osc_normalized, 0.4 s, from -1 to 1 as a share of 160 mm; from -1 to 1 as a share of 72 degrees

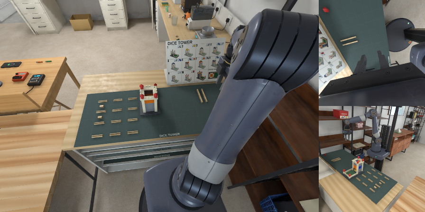R 405 -253 282, -1 1 -100, -100 8 1, 35. Base. Camera 12 137 747, 58 -14 -80, -23 -97 0

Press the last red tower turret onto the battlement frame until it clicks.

[0.001, -0.014, -0.003, 0.000, 0.000, 0.000, 0.37, -0.086, -0.661, 0.008]
